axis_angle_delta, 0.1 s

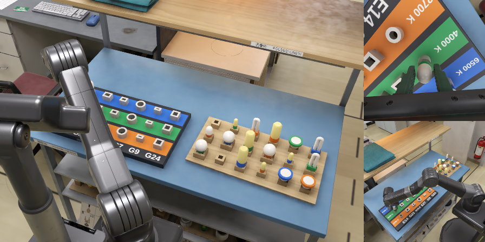R 552 474 934, 0 0 -100, 63 78 0, 34. Base. Camera -411 -335 1997, 66 25 -71, 36 -93 1

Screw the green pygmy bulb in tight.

position: 0.0 0.0 0.0; gripper: 2.0
base: 0.0 0.0 0.0
